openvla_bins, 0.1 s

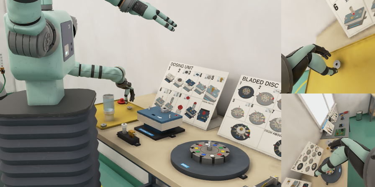R 71 -232 1044, 62 22 76, 59 51 -63, 81, tips 13 -10 103, 18 89 104, 3 90 105. L -66 42 1878, 2 96 27, -48 25 -84, 41, tips 13 -12 105, 20 -66 106, 5 -66 105. Base. Camera 610, -2 -96 -27

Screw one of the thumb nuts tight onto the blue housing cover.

128 128 128 128 128 128 255 128 128 128 128 128 128 128 128 128 128 135 130 128 128 128 130 128 128 128 128 128 128 128 128 128 128 128 128
